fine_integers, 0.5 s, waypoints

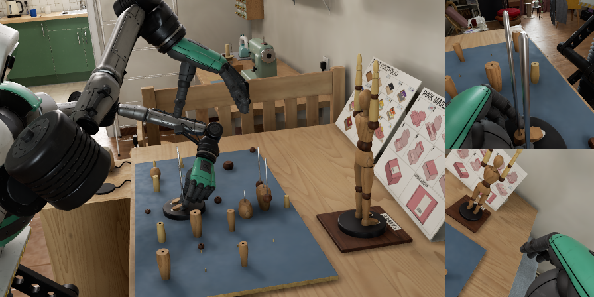R 488 -94 421, 0 0 -100, 100 0 0, 96, tips 15 -12 123, 21 106 124, 4 106 125, -13 107 122, -28 104 102. L 435 291 43, -54 -5 -84, -4 100 -4, 11, tips 15 -29 124, 15 -65 126, 6 -45 63, -10 -42 57, -22 -42 51. Base. Camera 391 -965 679, 12 93 -36, 98 -16 -7
48805,-9421,42126,22196,22198,-71,9600,1493,-1203,12307,2112,10564,12424,394,10633,12533,-1255,10668,12163,-2815,10436,10223,43490,29127,4331,409,-25687,639,1137,1534,-2861,12396,1527,-6529,12577,641,-4466,6331,-983,-4230,5672,-2207,-4155,5103,0,0,0

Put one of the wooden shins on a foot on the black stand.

48800,-9419,42128,22197,22199,-71,9600,1492,-1200,12307,2112,10562,12425,393,10631,12533,-1256,10666,12164,-2815,10434,10224,44739,29166,5852,486,-25673,604,1170,1544,-2824,12397,1562,-6585,12579,645,-4310,7172,-976,-4108,6292,-2141,-3949,5776,7,-8,-1
